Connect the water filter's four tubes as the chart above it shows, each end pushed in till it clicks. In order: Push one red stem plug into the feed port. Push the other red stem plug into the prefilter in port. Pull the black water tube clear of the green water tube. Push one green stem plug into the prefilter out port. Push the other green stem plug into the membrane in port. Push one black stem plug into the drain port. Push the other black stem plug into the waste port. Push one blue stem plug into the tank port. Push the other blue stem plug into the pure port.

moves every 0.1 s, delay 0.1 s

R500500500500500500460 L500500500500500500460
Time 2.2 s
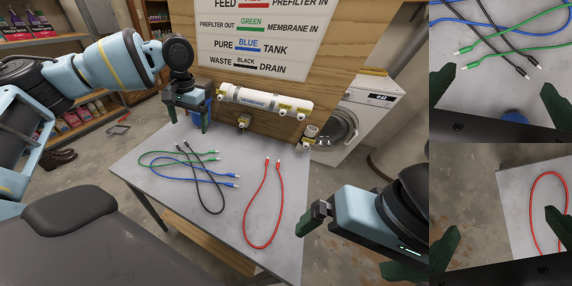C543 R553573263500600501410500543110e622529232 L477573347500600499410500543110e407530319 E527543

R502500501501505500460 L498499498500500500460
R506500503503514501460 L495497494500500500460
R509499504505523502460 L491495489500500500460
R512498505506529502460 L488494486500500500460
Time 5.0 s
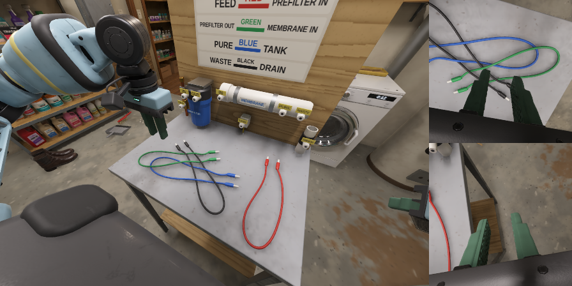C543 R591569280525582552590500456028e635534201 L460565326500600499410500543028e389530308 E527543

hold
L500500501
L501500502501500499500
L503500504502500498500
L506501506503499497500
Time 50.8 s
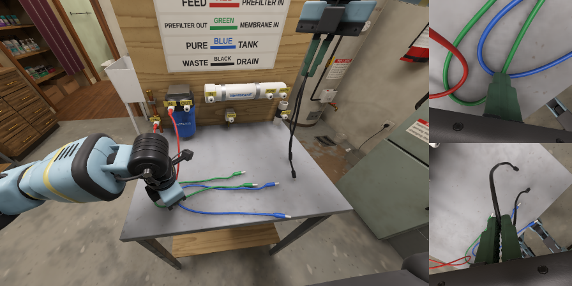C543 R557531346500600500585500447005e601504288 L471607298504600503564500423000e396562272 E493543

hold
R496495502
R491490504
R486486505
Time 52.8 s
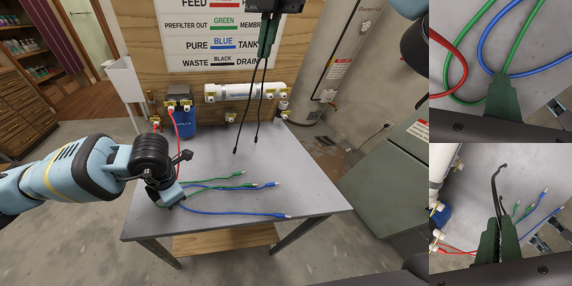C543 R531524355501600502583500444005e570499294 L471607298504600503564500423000e396562272 E493543

R532521477
R534524476
R534526475
R535528475
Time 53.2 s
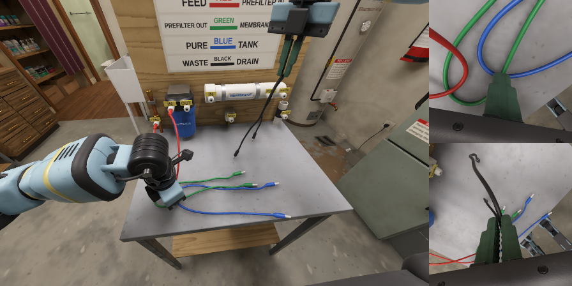C543 R545533345501600502583500444005e594502291 L471607298504600503564500423000e396562272 E493543

R535528475
R535529475
R532530477
R531533478
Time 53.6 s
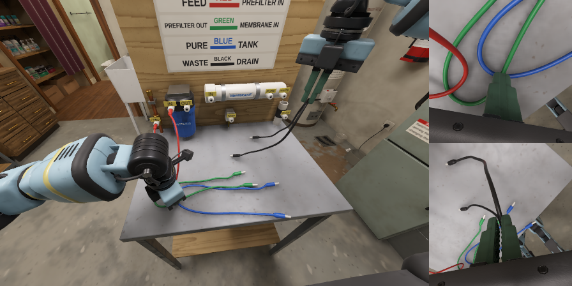C543 R560545334501600502583501444005e615510283 L471607298504600503564500423000e396562272 E493543

R530534479
R529536480e529522476
R527538481e526521475
R526539481e523523476
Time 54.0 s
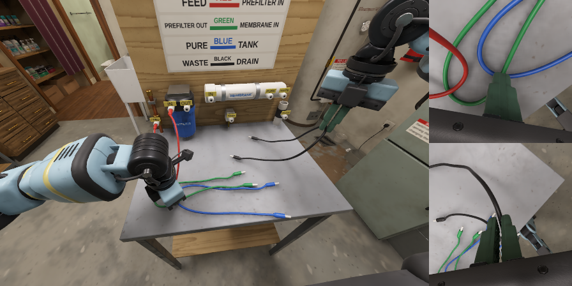C543 R574560325501600502583500444005e629520273 L471607298504600503564500423000e396562272 E493543

R525540482e521525476
R524541483e517523477
R523543484e516521475
R521544486e513522478
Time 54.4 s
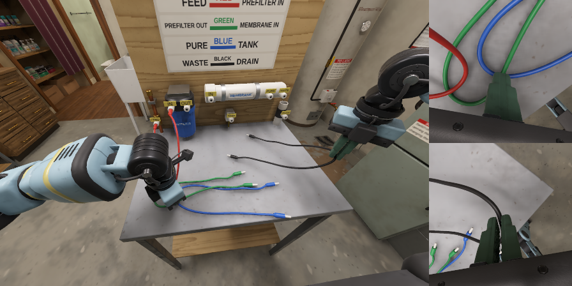C543 R585578317501600502583500444005e639530262 L471607298504600503564500423000e396562272 E493543

R519545487e510521480
R516542489e507515483
R513537491500501499500
R510529493
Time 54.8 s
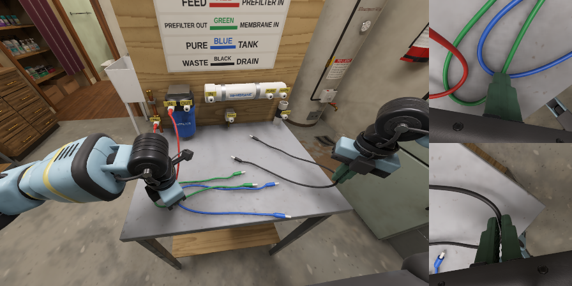C543 R594597311501600501583500445005e644538253 L471607298504600503564500423000e396562272 E493543

R508524494500500500500
R506517496
R504511498
R502506499
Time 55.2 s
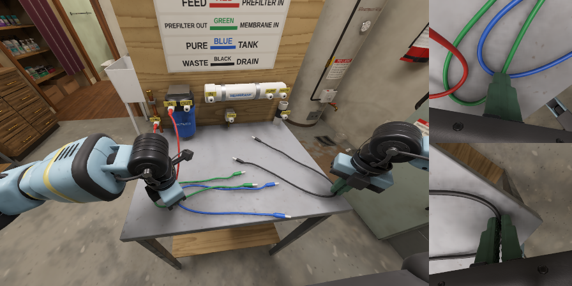C543 R597608309501600502583500444005e646542250 L471608298504600503564500423000e396562272 E493543

hold
hold
hold
R500499500500500500523 L500497500
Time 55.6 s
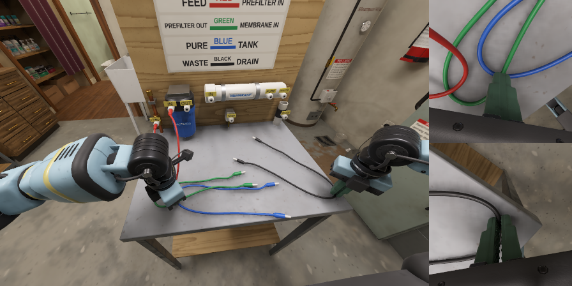C543 R598609308501600502583500444005e646542249 L471608298504600503564500423000e396562272 E493543

R500498500 L500489500500500500528
R499491500 L501478501
R499483500 L504471502501501499500
R500473502501499500500 L516472508502504496500
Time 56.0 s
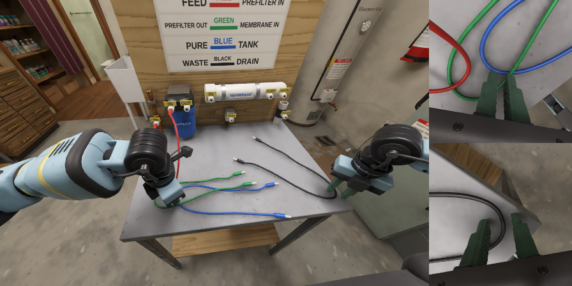C543 R598607308501600502583500444028e646542249 L471603298504600503564500423017e396559273 E493543

R500468505502496500500 L529478516504507492500
R500471510504491499500 L538488521505509489500
R500477515507487498500 L542496522506509488500
R499482518508486498500 L543499522506510487500
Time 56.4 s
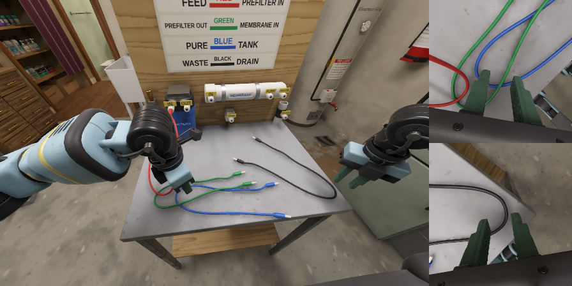C543 R598595311501600505587501450028e646540249 L482593304515598508557498418028e402557277 E493543

R499486518509486498500 L543499522506510487500
R500488518509486498500 L543499522507510487500
R500489517508486499500 L543499522507510487500
R499488518509485499500 L543500522506510487500
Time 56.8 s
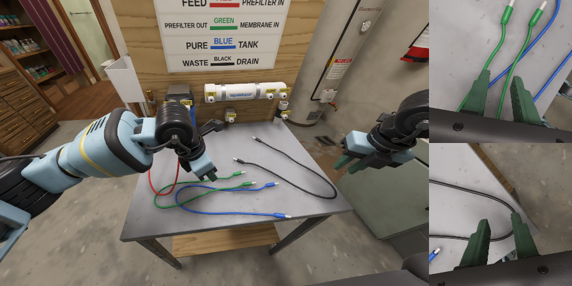C543 R597588318502598519595504470028e646539249 L500593314535593514543497410028e412561281 E493543

R499487518509485498500 L541503522506509488500
R499487518509485498500 L534510518506507490500
R499487518509486498500 L524517512504506492500
R499488517509486498500 L512520506
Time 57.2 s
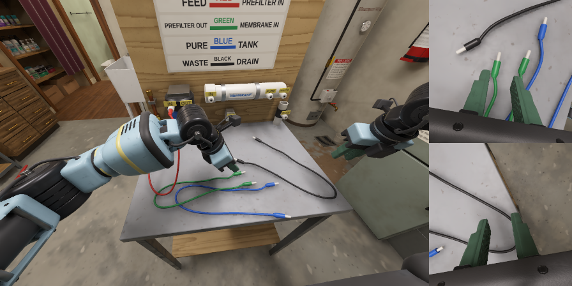C543 R596583326498595531600504493028e646539250 L517594324552584516531499405028e421566283 E493543

R498488517508486499500 L504518502
R498489515507487499500 L500511500501500500500
R498490513507489499500
R499493509505492499500
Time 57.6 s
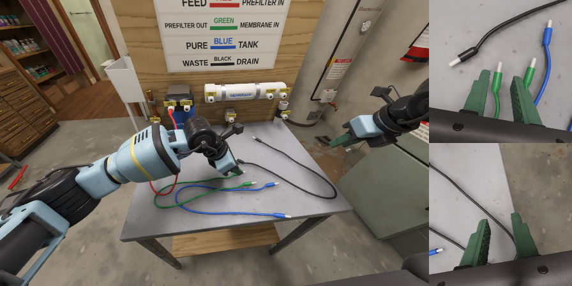C543 R596578334492591541599502515028e646538250 L520601325555582515528500404028e423570282 E493543

R500495507504494499500
R500497504
hold
hold
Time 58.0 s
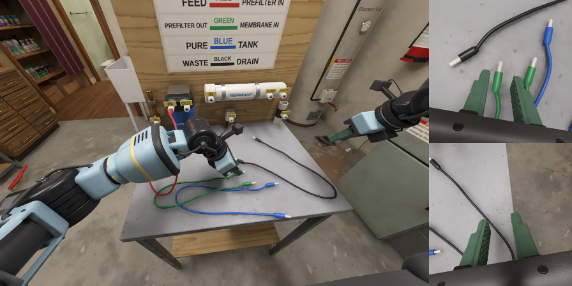C543 R595575337489588546597499524028e646538250 L520601325555582516528500404028e423570282 E493543

L501506501500499499494
L502512502
L501516502
L501515501
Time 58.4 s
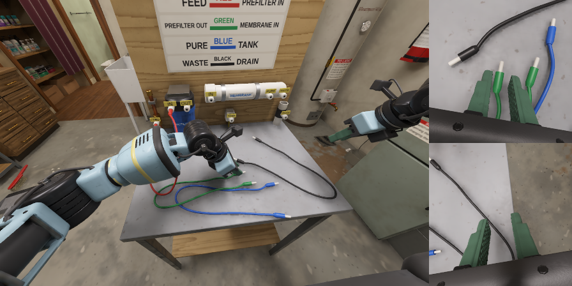C543 R595575337489588546597500524028e646538250 L520604326555582516528500404022e423572281 E493543

L500512500
L500508500
L500504500
hold
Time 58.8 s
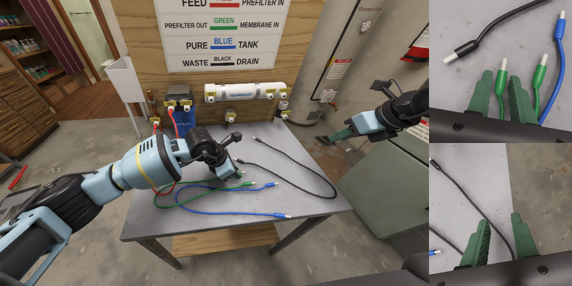C543 R595575337489588546597500524028e646538250 L521609326555582516528500404022e424574280 E493543

L500502500500500501478
hold
hold
hold
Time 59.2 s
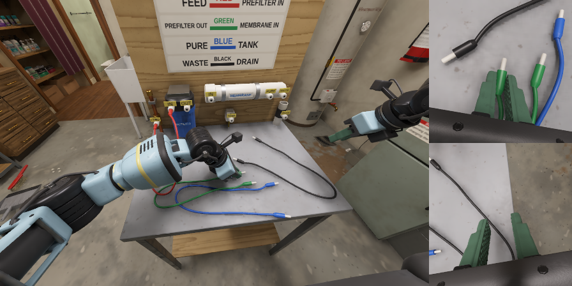C543 R595575337489588546597500524028e646538250 L521609326555582516528500404012e424574281 E493543

hold
hold
L500493501
L500482501500499500500
L499470501500498500500
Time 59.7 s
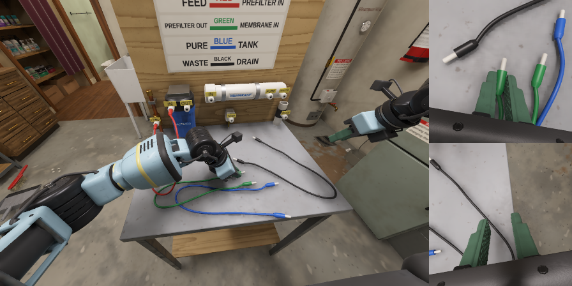C543 R595575337489588546597500524028e646538250 L521608326555582516528500404012e424574281 E493543

L495465502500495500500e495479506
L486465508500487500500
L477468513500479500500
L472473515500474500500
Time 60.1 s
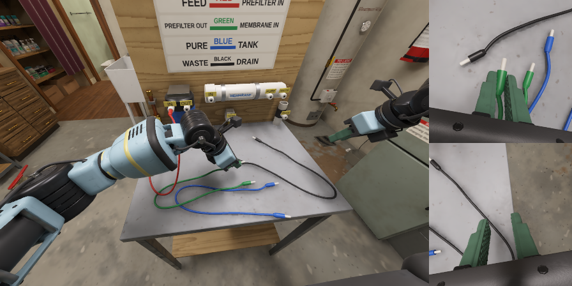C543 R595575337489588546597500524028e646538250 L518594328553582522538500408012e421566283 E493543

L471478516500472500500
L470480517500471500500
L470481516500472500500
L470481515500472500500
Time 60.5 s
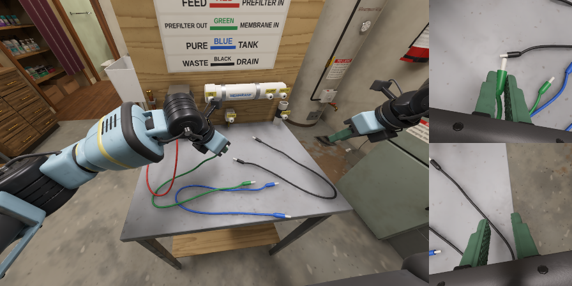C543 R595575337489588546597500524028e646538250 L505584334540582541572500431012e415560283 E493543

L470481515500472500500
L470481515500472500500
L469481515500472501500
L469481514500473501500
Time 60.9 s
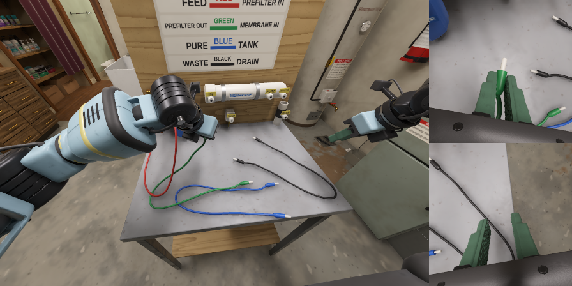C543 R595575337489588546597500524028e646538250 L491575341520582554594499466012e414555283 E493543

L471481513500474500500
L475484513500477500500
L480488514500482500500
L488494514500490500500
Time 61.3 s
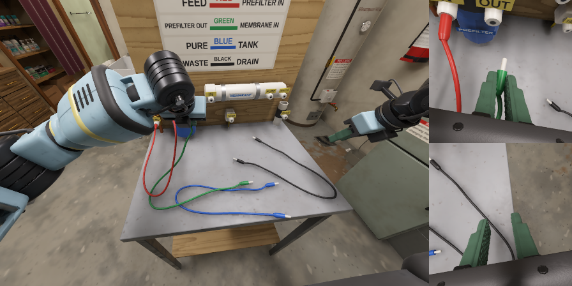C543 R595575337489588546597500524028e646538250 L479567346497582557600500505012e415549284 E493543

L494497513500496501500
L498499508
hold
hold
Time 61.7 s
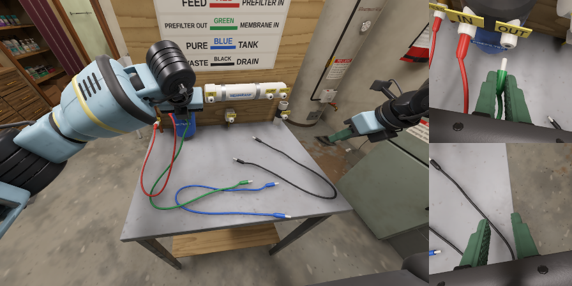C543 R595575337489588546597500524028e646538250 L475565351491582556599501514012e417547285 E493543

hold
hold
L500501502
L500501505500499500500
L500500506
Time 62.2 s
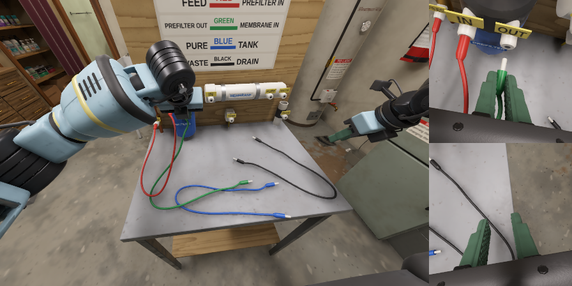C543 R595575337489588546597500524028e646538250 L475566352491582557599501514012e417547285 E493543

L500500506
L500500506
L500500505
L500499505
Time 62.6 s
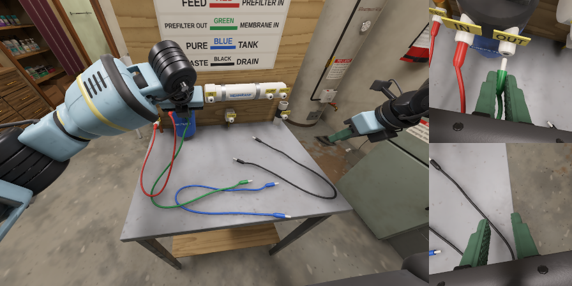C543 R595575337489588546597500524028e646538250 L475566354491582557599501515012e418547285 E493543

L499500505
L499500506
L499500507
L499500507
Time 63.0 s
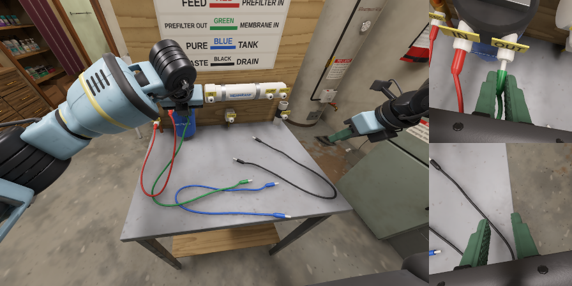C543 R595575337489588546597500524028e646538250 L474566357491582557599501515012e419546286 E493543

L499500509
L499500510
L499500510
L499500511
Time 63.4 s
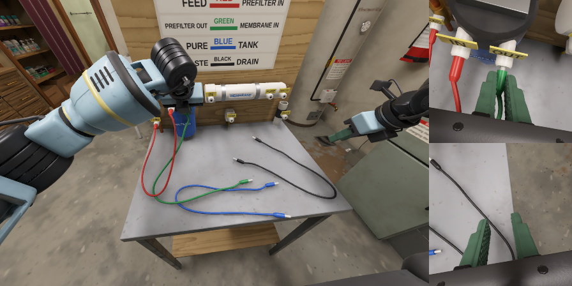C543 R595575337489588546597500524028e646538250 L474566359491583556599501515012e421546286 E493543

L499500511
L499500508
hold
hold
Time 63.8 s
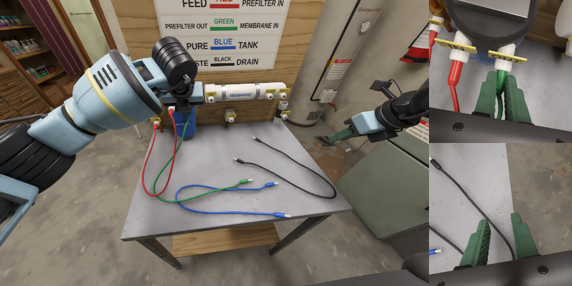C543 R595575337489588546597500524028e646539250 L474566361491583555599501515012e421545287 E493543

L499500505
L500500501
L500500500
L500500498501500500500
hold
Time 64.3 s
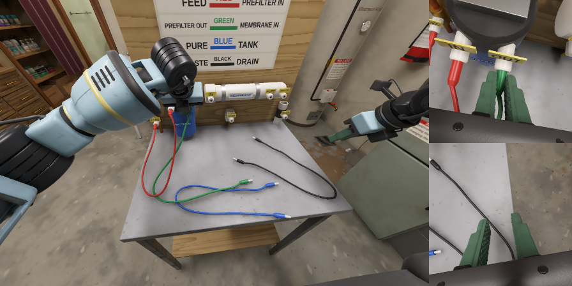C543 R595575337489588546597500524028e646538250 L474566360491582556599501515012e421546286 E493543

hold
L500500498500500500516
hold
L500500499
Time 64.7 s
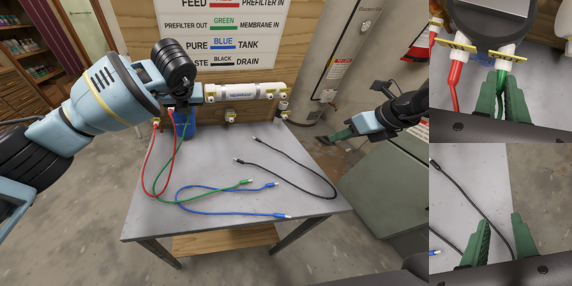C543 R595575337489588546597500524028e646538250 L474566360491582557599501515017e420546286 E493543

hold
R498501500500501500500 L500499500
R490501498500506500500 L501492495
R481502496501512499500e495492511 L500485489
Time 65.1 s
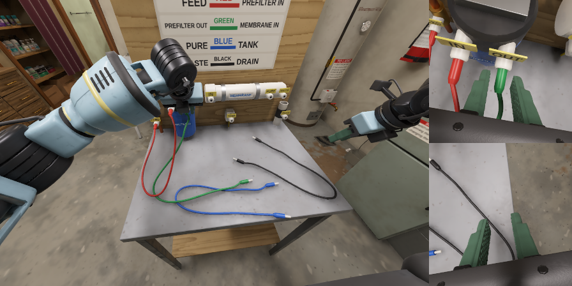C543 R595575337489588546597500523028e646538250 L474566359491582557599501515028e420546286 E493543

R471503494502518499500e491487520 L492484482
R464504493502523499500e486482530 L482486476
R460504492501527498500 L470493473
R457504491501528498500 L462499471e457502483
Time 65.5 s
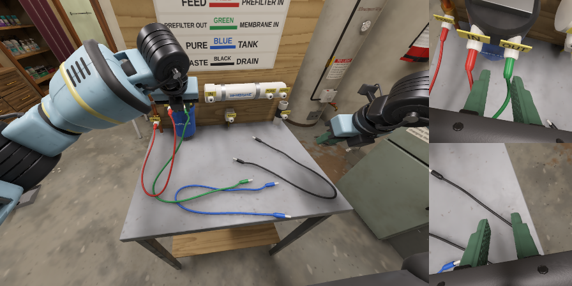C543 R583576334502587549600499498028e642533258 L471559352491582557599501515028e415544284 E493543

R455505489502529498500 L457503469e451495477
R455505488502529499500 L457503469e452497474
R455505488502529499500 L458503469e456502472
R456504489502529499500 L458504469
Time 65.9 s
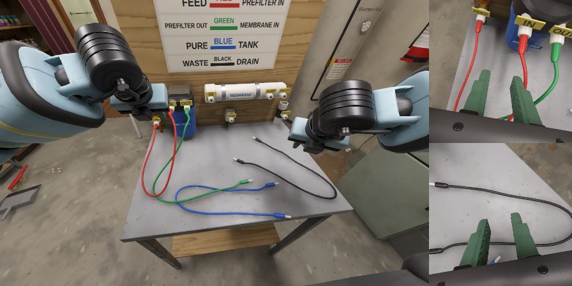C543 R565578329524586546590497457028e624523280 L454559338491582557599500515028e396543275 E493543

R455503489502529498500 L458503469
R454505487502529498500e431483531 L458504469
R453506487503529499500e428474520 L457502469
R455508487503528499500e431478512 L457502469
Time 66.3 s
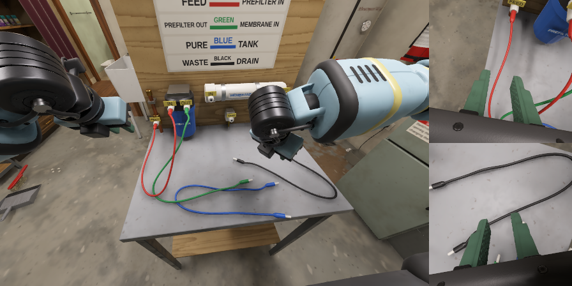C543 R545581323544584533563497423028e596517297 L436560324491582557599501515028e378545259 E493543

R459517488502526499500e439494510 L459503469
R465526490502522500500e450510510 L460503470
R479532494501513500500e470519509 L464502474
R492534498500505500500e486520507 L469502477
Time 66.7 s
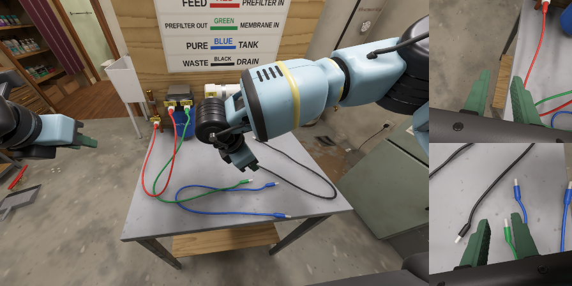C543 R528588318555582517529500404028e569514301 L418562310491582557599500515028e365546238 E493543

R499528501 L477501482
R501520500 L484501488
R500511500 L491501494
hold
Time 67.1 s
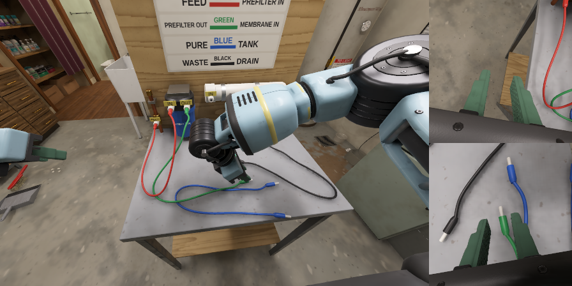C543 R526600317556582514524500403028e564520304 L407562302491582557599501515028e360544221 E493543

L500500500
L500500500
R501501500500500500494
R502506501500499500500
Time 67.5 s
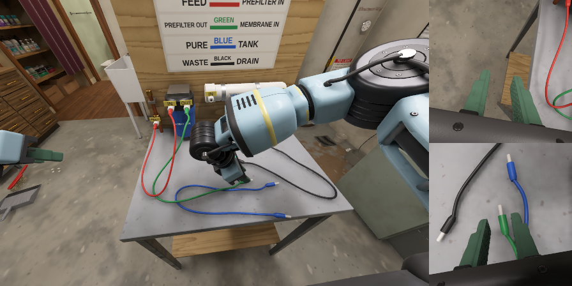C543 R526601317556582514525500403028e564521304 L407562301491582557599501515028e360544220 E493543

R503513501
R502516501
R501515501
R500512500
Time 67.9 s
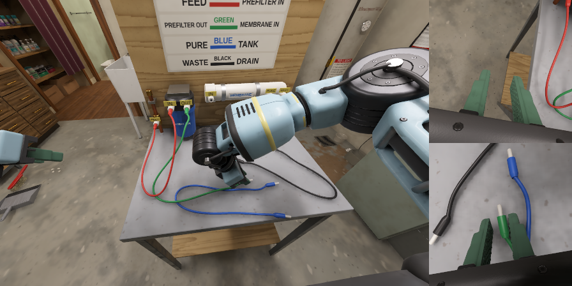C543 R527606317556582515526500403022e564524304 L407562301491582557599501515028e360544220 E493543

R500508500
R500505500
R500502500
hold
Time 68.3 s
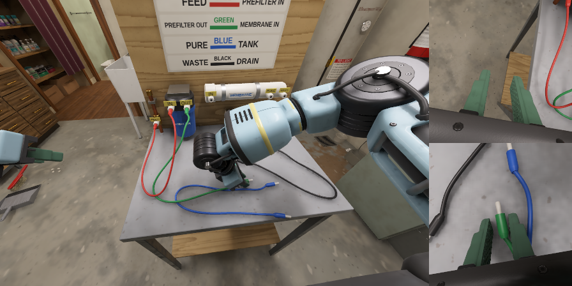C543 R527609317556582515526500403022e563526305 L407562301491582557599501515028e360544220 E493543

R500500500500499501478
hold
R500500500500500500500
R500500500
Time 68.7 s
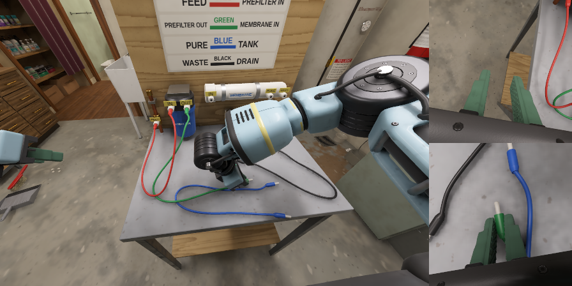C543 R527609317555582515526500404011e564526305 L407562301491582557599501515028e360544220 E493543

hold
hold
R500491500
R500480500
R499470502500498500500
